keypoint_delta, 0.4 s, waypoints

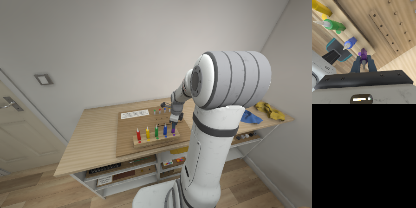R 121 542 463, 1 100 0, 38 -1 93, 20. Base. Camera 679, 0 62 79, 100 0 0

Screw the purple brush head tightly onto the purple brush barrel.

R499500500497501534506501470 B500500500
